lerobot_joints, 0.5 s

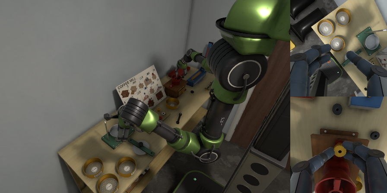R joints 33 30 54 33 -57 124, 619 -512 928, 0 0 -100, -98 -20 0, 14, tips 0 -16 144, 12 16 146, -12 15 146. L joints 42 -5 138 45 -104 115, 401 395 1157, 26 15 -95, 75 -65 10, 30, tips 0 24 146, 12 -23 147, -12 -23 147. Torso joints 791. Base. Camera -13 707 1765, 51 -59 -62, -76 -65 -1
{"right_j1.pos": 33.1, "right_j2.pos": 30.1, "right_j3.pos": 53.6, "right_j4.pos": 32.5, "right_j5.pos": -57.0, "right_j6.pos": 124.0, "right_grip.pos": 11, "right_thumb_x.pos": 0.0, "right_thumb_y.pos": -15.7, "right_thumb_z.pos": 143.7, "right_index_x.pos": 11.5, "right_index_y.pos": 16.0, "right_index_z.pos": 145.7, "right_middle_x.pos": -11.5, "right_middle_y.pos": 15.3, "right_middle_z.pos": 146.2, "left_j1.pos": 42.3, "left_j2.pos": -5.1, "left_j3.pos": 138.3, "left_j4.pos": 44.9, "left_j5.pos": -103.6, "left_j6.pos": 114.6, "left_grip.pos": 24, "left_thumb_x.pos": 0.0, "left_thumb_y.pos": 24.2, "left_thumb_z.pos": 145.6, "left_index_x.pos": 11.5, "left_index_y.pos": -22.9, "left_index_z.pos": 146.7, "left_middle_x.pos": -11.5, "left_middle_y.pos": -23.0, "left_middle_z.pos": 146.8, "t1.pos": 791.4, "forward.pos": 0.0, "left.pos": 0.0, "turn_left.pos": 0.0}

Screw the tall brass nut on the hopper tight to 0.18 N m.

{"right_j1.pos": 32.3, "right_j2.pos": 28.2, "right_j3.pos": 57.0, "right_j4.pos": 26.5, "right_j5.pos": -52.9, "right_j6.pos": 136.6, "right_grip.pos": 0, "right_thumb_x.pos": 0.0, "right_thumb_y.pos": 10.6, "right_thumb_z.pos": 130.3, "right_index_x.pos": 11.5, "right_index_y.pos": -5.6, "right_index_z.pos": 135.7, "right_middle_x.pos": -11.5, "right_middle_y.pos": -7.5, "right_middle_z.pos": 135.8, "left_j1.pos": 42.5, "left_j2.pos": -5.1, "left_j3.pos": 138.3, "left_j4.pos": 45.0, "left_j5.pos": -103.7, "left_j6.pos": 114.5, "left_grip.pos": 24, "left_thumb_x.pos": 0.0, "left_thumb_y.pos": 24.6, "left_thumb_z.pos": 146.0, "left_index_x.pos": 11.5, "left_index_y.pos": -22.5, "left_index_z.pos": 146.4, "left_middle_x.pos": -11.5, "left_middle_y.pos": -23.1, "left_middle_z.pos": 146.8, "t1.pos": 791.6, "forward.pos": 0.0, "left.pos": -0.1, "turn_left.pos": 0.0}
